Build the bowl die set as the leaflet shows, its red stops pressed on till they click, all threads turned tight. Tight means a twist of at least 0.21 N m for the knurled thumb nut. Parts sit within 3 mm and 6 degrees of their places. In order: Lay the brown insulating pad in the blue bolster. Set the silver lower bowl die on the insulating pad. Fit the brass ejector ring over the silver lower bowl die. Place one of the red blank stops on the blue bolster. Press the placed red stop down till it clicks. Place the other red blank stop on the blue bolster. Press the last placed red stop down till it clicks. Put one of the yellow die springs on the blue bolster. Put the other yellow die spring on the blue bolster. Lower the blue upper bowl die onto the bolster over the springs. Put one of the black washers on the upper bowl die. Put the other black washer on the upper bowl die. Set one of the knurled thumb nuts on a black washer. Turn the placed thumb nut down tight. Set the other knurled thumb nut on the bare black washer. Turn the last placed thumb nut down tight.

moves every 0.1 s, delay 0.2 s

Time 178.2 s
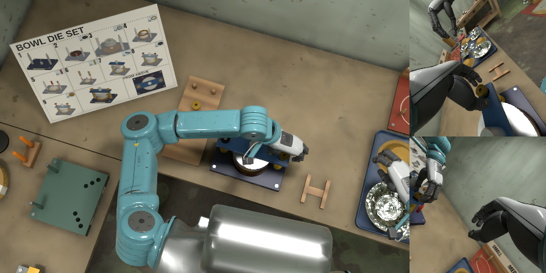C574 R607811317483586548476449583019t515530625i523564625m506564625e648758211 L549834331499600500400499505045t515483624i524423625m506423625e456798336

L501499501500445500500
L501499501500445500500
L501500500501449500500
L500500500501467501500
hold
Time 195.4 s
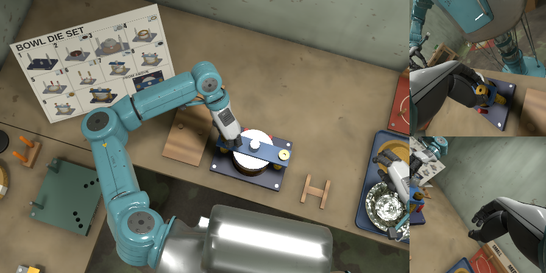C574 R607811317483586548476449583019t515530625i523564625m506564625e648758211 L509833344501600500440501580022t516473625i525436626m507436625e434788335

Lt500497499i499503499m500501499
Lt500501500i500499500m500499500
Lt500501500i500499500m500499500
L500500500t500502500i500499500m500498500
Lt500503500i500498500m500498500
Lt500505500i500494500m500495500
Lt500509500i499488499m500490500
Lt499507500i499491500
hold
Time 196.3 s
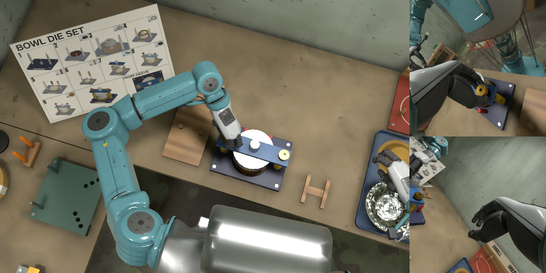C574 R607811317483586548476449583019t515530625i523564625m506564625e648758211 L509833345500600500440500580030t516477625i525432626m507432625e435788335

L500500500
hold
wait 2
L497502504
L491503507
L481502503
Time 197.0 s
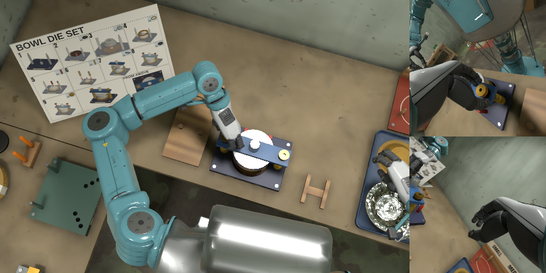C574 R607811317483586548476449583019t515530625i523564625m506564625e648758211 L509833345500600500440500580046t515483625i524422626m507423625e435788335

L474501497e477494492
L475500504
L482500515m500507499
L497500525m499508499
L511500528m498509499
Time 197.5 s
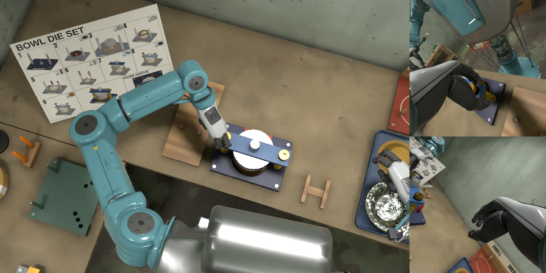C574 R607811316483586548476449583019t515530625i523564625m506564625e648758211 L499834346500600500440500580049t515483625i524422626m508417626e428787333

L526499525m497509499
L536500518m494507499
L530503499m497500500
L519501484501499500500m499497500
L503501475i500493500m500495501
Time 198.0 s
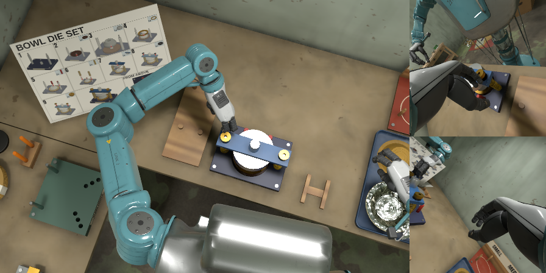C574 R607811317483586548476450583019t515530625i523564625m506564625e648758211 L507834357500600499440501580041t515484625i524428625m507428625e438787337

L489501473i501493500
L475501477i502495500
L469500488i502501500e470494488
L473501502i501502500
L482501515i500503500m501507499
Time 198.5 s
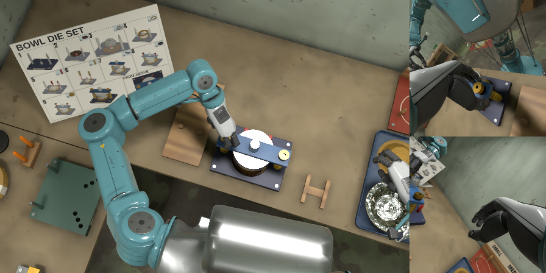C574 R607811316483586548476449583019t515530625i523564625m506564625e648758211 L504834346500600500440500580050t515484625i524420626m506418626e432788335

L497501525m500508498
L512500529m499509498
L526499524m498508498
L533501513
L528501498m499498501
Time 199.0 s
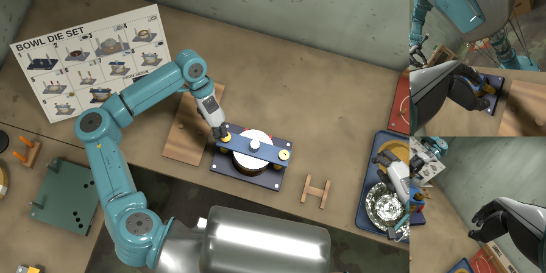C574 R606811317484586548476449583019t515530625i523564625m506564625e648758211 L501833354501600499440501580045t515484625i524422626m508426624e431786335

L518501485m499496501
L503501476i500493501
L489501472i501492501e477500492
L475501476i502494500
L469500487
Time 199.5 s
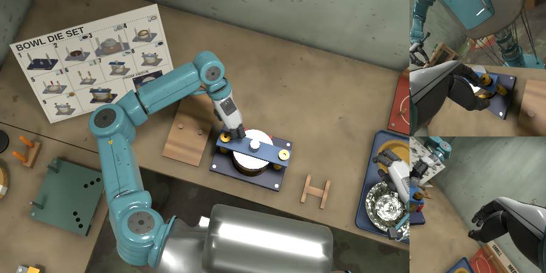C574 R607811317483586548476449583019t515530625i523564625m506564625e648758211 L510834350501600500440500580046t515484625i522422626m506423625e438788337

L473501502i501502500
L482501515i500503500m501507499
L497500525m500508499
L511500529m499509499
L525500524i500501500m498507499
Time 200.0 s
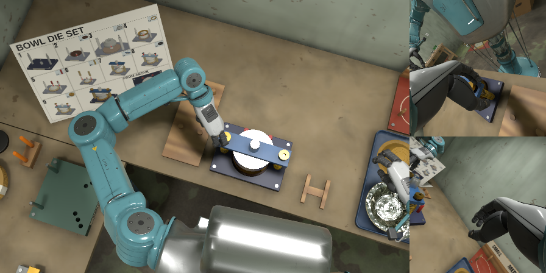C574 R607811316483586548476449583019t515530625i523564625m506564625e648758211 L498834348500600499440500580049t515484625i524421626m508419626e427787333

L532501513m498502500
L527500498m499499501
L518500485i500495501m499497501
L503501475i500493501
L492501471i501492501m500497500e480500492
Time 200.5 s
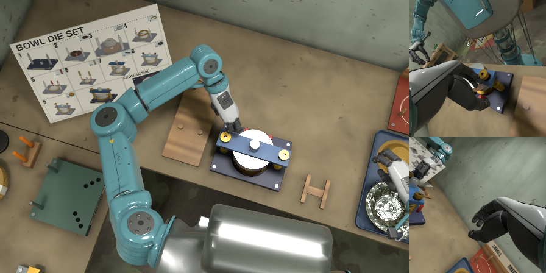C574 R607811317483586548476449583019t515530625i523564625m506564625e648758211 L509834355500600500440500580041t515484625i523428625m506426625e439787338

L491500476i502493500
L499497486i502499499
L504498494i501502500
Li500503500
hold
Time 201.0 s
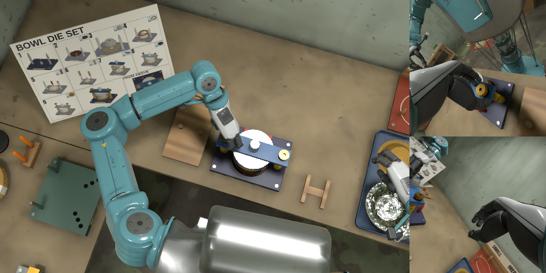C574 R607811317483586548476449583019t515530625i523564625m506564625e648758211 L509833345500600500440500580048t515484625i524419625m506423625e434788335

hold
hold
hold
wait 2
L497502503
L492504506
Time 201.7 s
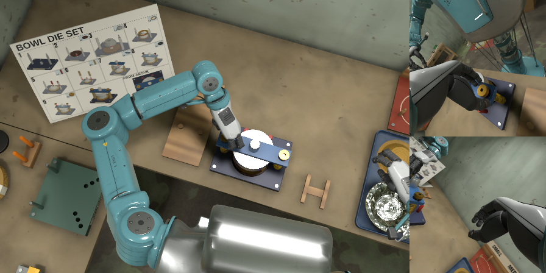C574 R607811317483586548476449583019t515530625i523564625m506564625e648758211 L509833345500600500440500580046t515484625i524422626m506423625e434788336

L482503502
L474501497
L474500503500500501500
L481500515m501507499
L497500525m500508499
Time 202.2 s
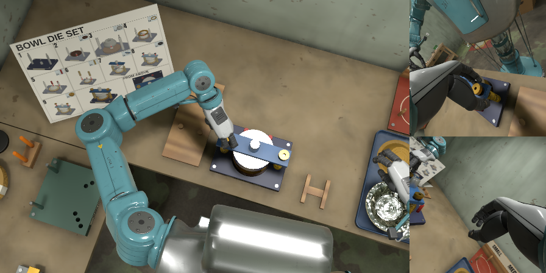C574 R607811317483586548476449583019t515530625i523564625m506564625e648758211 L503834345500600500440500580049t515484625i524422626m506417626e429787333

L512500529m499509499
L527500527m498507499
L534501518m498501500
L531500499m499498500
L522500481m499497501e506501502
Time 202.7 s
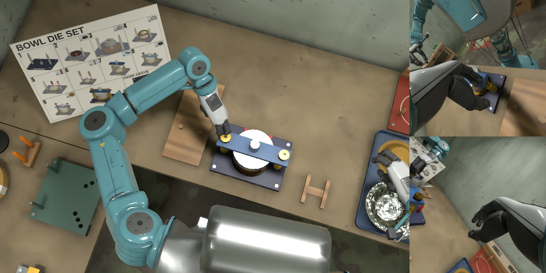C574 R607811317483586548476449583019t515530625i523564625m506564625e648758211 L503834356500600499440500580044t515484625i524424625m507426625e435787336

L505501469
L491501466500497500500
L490501477500483500500m500499500
L495500491500469500500
L499500499500462499500
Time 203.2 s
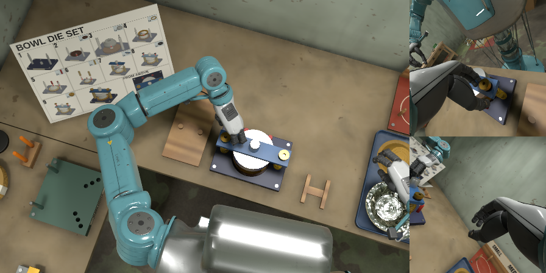C574 R607811317483586548476449583019t515530625i523564625m506564625e648758211 L510834347499600500439499579045t515484625i524423626m506424626e436788336

L500500500499463499500
L500500500499476499500
hold
hold
hold
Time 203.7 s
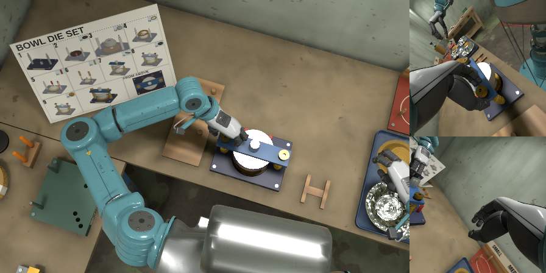C574 R607811317483586548476449583019t515530625i523564625m506564625e648758211 L509834344500600500406500534046t515484625i524423626m506423626e422788329

L500500500500480501500
L500500500500459501500
L499500499500451500500
L500500499500451500500
L501500500500451500500
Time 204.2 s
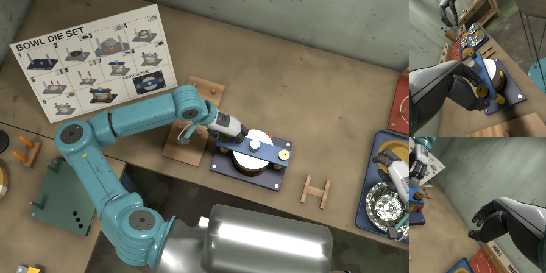C574 R607811317483586548476449583019t515530625i523564625m506564625e648758211 L509835345499600500400499504046t515484625i524423626m506423626e418787326

L501500501501451500500
L500499501501450500500
L500499501501450500500
L500500501501450500500e542527508
L500501501500453500500
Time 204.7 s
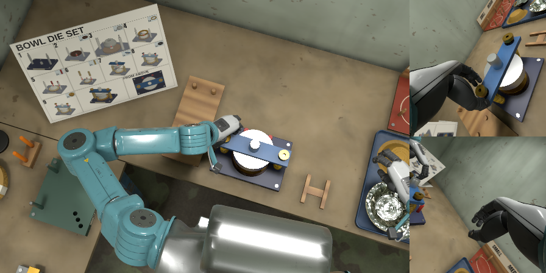C574 R607811317483586548476449583019t515530625i523564625m506564625e648758211 L509834344499600499434499424046t515484625i524423626m506423626e420795324

L500500501500470501500
L500500500
hold
hold
Lt500497500i500503500m500503500
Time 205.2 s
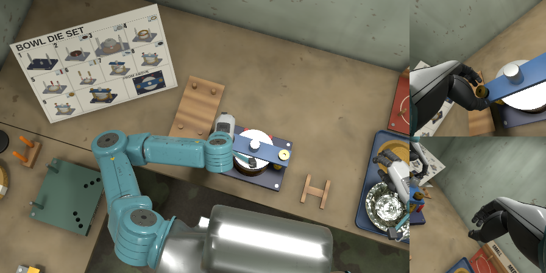C574 R607811317483586548476449583019t515530625i523564625m506564625e648758211 L509834344500600500492500400046t515484625i524423626m506423626e436805326

L500500500500500500500t500494500i500505500m500505500
Li500505500m500505500
Lt500495500i500506500m500505500
Lt500495500i500506500m500505500
Lt500495500i500506500m500505500
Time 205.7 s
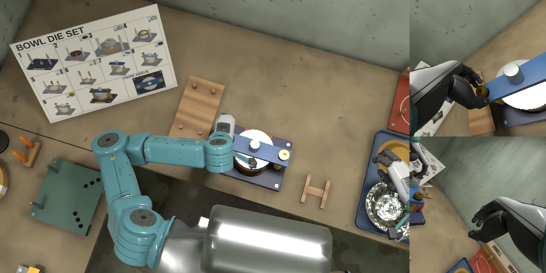C574 R607811317483586548476449583019t515530625i523564625m506564625e648758211 L509834344500600500492500400036t515479625i524427626m506428626e437805326

Lt500495500i500506500m500505500
Lt500495500i500506500m500506500
Lt500500499i500504500m500505500
Li500501499
Lt501485496i499508497m500506497
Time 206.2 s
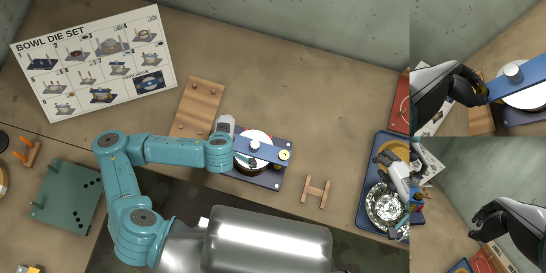C574 R607811317483586548476449583019t515530625i523564625m506564625e648758211 L509834344500600500492500400025t515475625i524435626m506435626e437805326

Lt503471490i498514495m500511494
Lt504461485i497519494m499516492
L500500500t504463485
Lt505465485
Lt505465485i497518493
hold
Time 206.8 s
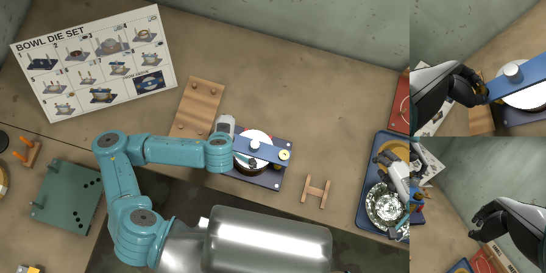C574 R607811317483586548476449583019t515530625i523564625m506564625e648758211 L509834344500600500491500400020t514472624i524436626m505436625e436805326

L500500501500503500500
L500500501500520500500
L500500501500538500500
L500500501500547500500
L500500500500549500500
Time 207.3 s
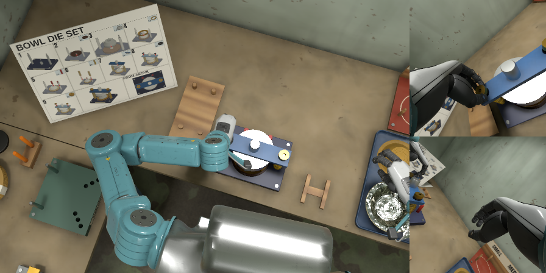C574 R607811317483586548476449583019t515530625i523564625m506564625e648758211 L509834344499600500472499404020t516472624i524437625m505437625e433804326

L500500500499550499500
L500500500499550499500
L500500500500549499500
L501500500500549499500t499466485i497520492
L501500500499550499500
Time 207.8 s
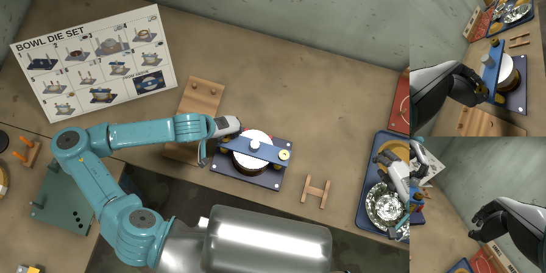C574 R607811317483586548476449583019t515530625i523564625m506564625e648758211 L509834344499600500408499462019t520471624i524435626m505438625e416790323

L501500499499550499500t494467486m501513494
L500500498500550500500
L500499498500551500500t490467485m501511494
L500499498500551500500e537500520
L499499497500547499500t486469486i495522492
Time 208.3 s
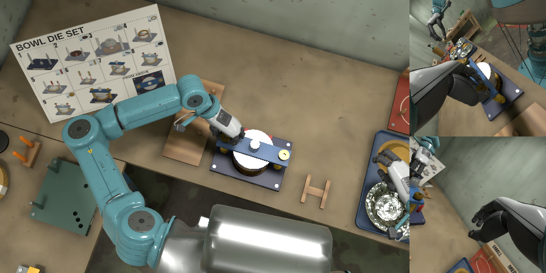C574 R607811317483586548476449583019t515530625i523564625m506564625e648758211 L509835345499600500412499548016t527469624i526435626m504440624e423787330

L499499499501530499500
L501499502501512500500t484471487i496517494m501516493
L503499504t485472487i497513495
hold
Lt484472487m500517492
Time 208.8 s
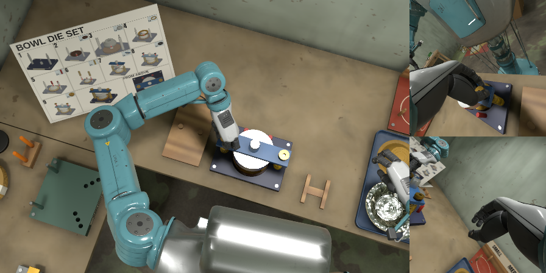C574 R606811316483586548476449583019t515530625i523564625m506564625e648758211 L508835343500600499449501586013t525467623i524441624m505436625e436788336

Lt483472486
L501500501500500500500
hold
Lt483471486i498511496
Lt500471487i498508497m499517493
hold
Lt500473488i499506497m498516493
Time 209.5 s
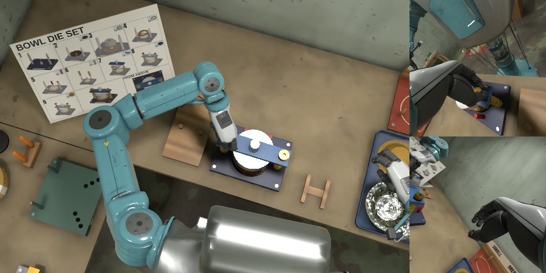C574 R606811316484586548476449583019t515530625i523564625m506564625e648758211 L507835343499600498450501586009t519465623i523447622m507435625e436788336

Lt496491496i500503498m499508497
Lt494513504i500499500m500498501
Lt494515504i500499500m501497501
Lt493516503i500498500m500496500
Lt493515503i500498500m500496500
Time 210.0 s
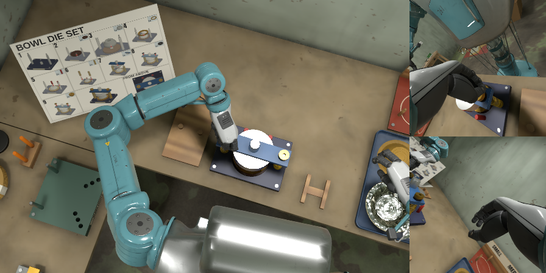C574 R607811316483586548476449583019t515530625i523564625m506564625e648758211 L508835342499600498450502587000t526453618i523445623m507437625e436788336

Lt492515504i500497500m500495500
Lt489525505i500487501m500491500
Lt486534505i501482502m500489500
Lt483539505i501484502m500493500
Lt480541504
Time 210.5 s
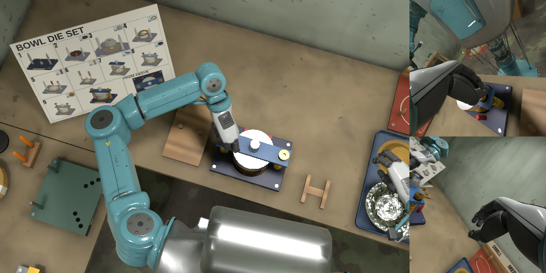C574 R607811316483586548476449583019t515530625i523564625m506564625e648758211 L508834342499600498450502587009t527459618i523440623m507430625e436788336

Lt478543502m499500500
Lt476543500
Lt473543498i500499500
Lt473539495
Lt502494501
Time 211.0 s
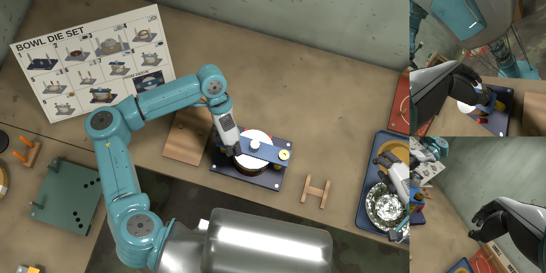C574 R607811316483586548476449583019t515530625i523564625m506564625e648758211 L509833340499600498450502586036t524475623i524424625m506423625e436788336

Lt512479504
Lt514477504
Lt509485501
Lt504493500
L499501499501500500500
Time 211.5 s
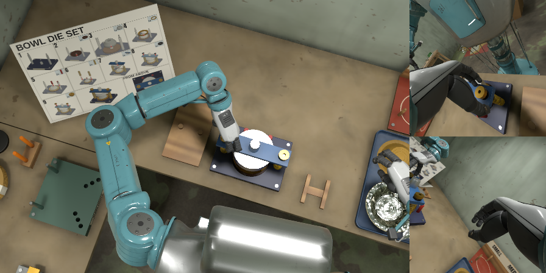C574 R607811317483586548476449583019t515530625i523564625m506564625e648758211 L509834344500600499449501586053t511491624i524423625m506423625e437788336

L499501500
hold
hold
hold
L501499501500479500500
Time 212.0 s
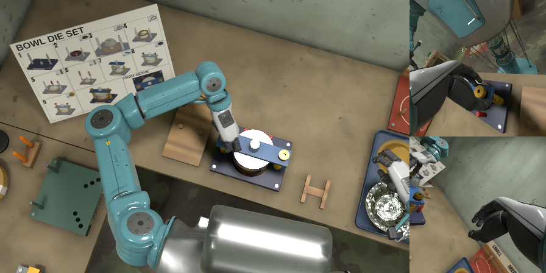C574 R607811317483586548476449583019t515530625i523564625m506564625e648758211 L508835344500600500449500586046t515484624i524423625m506423625e436788336

L502499503500457500500
L501499502500447500500
L500499501500450500500
L501499500500469499500
L501500500500488499500
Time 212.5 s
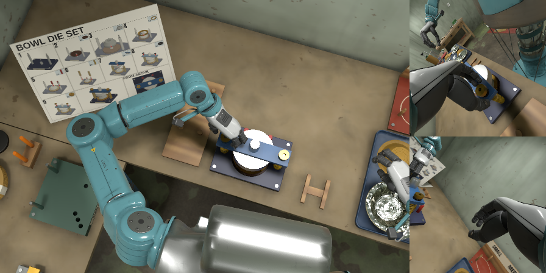C574 R607811317483586548476449583019t515530625i523564625m506564625e648758211 L509835345499600500410499543046t515484624i524423625m506423625e426788331

L500500500
hold
Lt500498500i500503500m500503500
Lt500496500i500505500m500505500
Lt500496500m500505500
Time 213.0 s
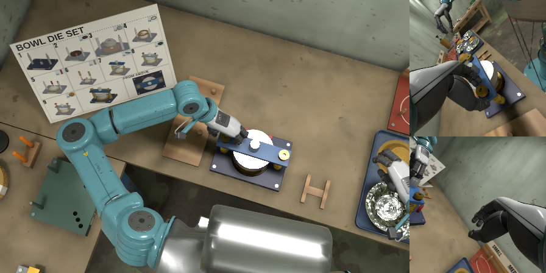C574 R607811317483586548476449583019t515530625i523564625m506564625e648758211 L509834344500600500403500525046t515484624i524423625m506423625e420787328

Lt500496500i500505500m500505500
Lt500496500i500505500m500505500
Lt500496500m500505500
Lt500496500i500505500m500505500
Lt500495500i500505500m500505500
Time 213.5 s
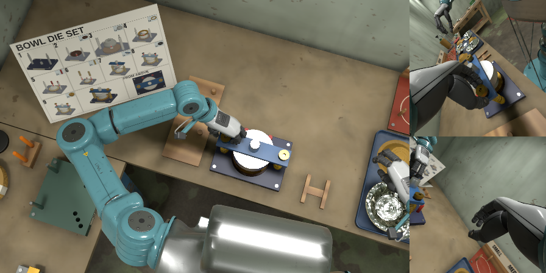C574 R607811317483586548476449583019t515530625i523564625m506564625e648758211 L509834344500600500403500525033t515479624i524431625m506431625e420787328

Lt500495500i500505500m500505500
Lt500495500i500499500m501500500
Lt500499500i500501500m500501500
Lt501484495i499509497m500508496
Lt503470488i498518494m499517492
Lt503466485i497519493m499519491
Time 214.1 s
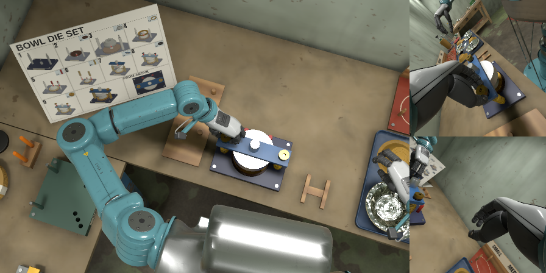C574 R607811317483586548476449583019t515530625i523564625m506564625e648758211 L509834344500600500403500525025t515474625i524433626m506434626e420787328

Lt503465485i497520493
Lt504463483i496521492m499519491
hold
Lt504463482
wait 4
L501499500
hold
hold
L501499499500512500500e507497506
L501499500500524500500
L501499499500528500500t502463483i496522492
L500499499500527500500
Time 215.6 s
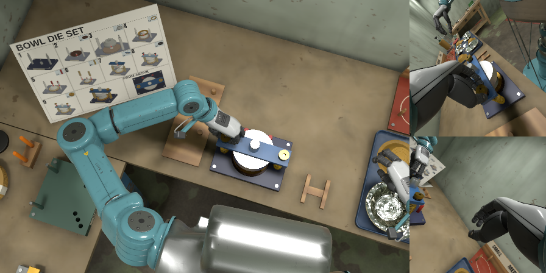C574 R607811317483586548476449583019t515530625i523564625m506564625e648758211 L509834344500600500405500531020t517471624i524435625m504437624e421787329

L499499498500518500500t497463482i497523491m501514493
hold
Lt496463482i499524490
hold
hold
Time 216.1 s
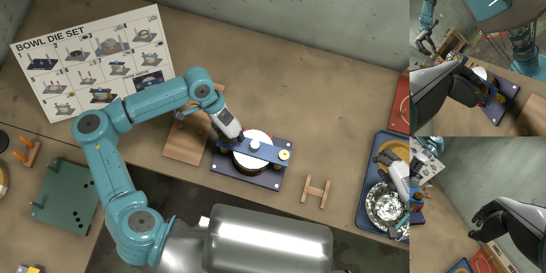C574 R607811317483586548476449583019t515530625i523564625m506564625e648758211 L510834345500600500422500562019t520471624i522433626m504440624e429787333

L500500499500500500500t495464483
hold
hold
hold
L500500500500500500500
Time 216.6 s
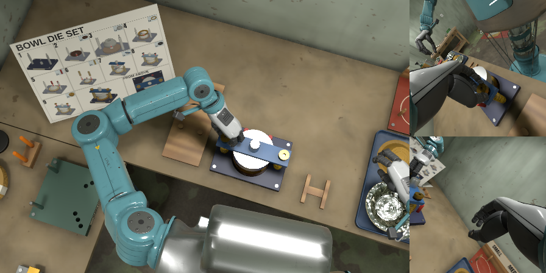C574 R607811317483586548476449583019t515530625i523564625m506564625e648758211 L510835345500600500421500562018t519471624i525434625m505440624e429787333

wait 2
Lt496464483m501512494
Lt497474490i497518494m500509496
Lt499492498i499505499m500503499
Lt501501500i500499500m499500500
Lt501501500m500498500
Lt500501500i500498500m500498500
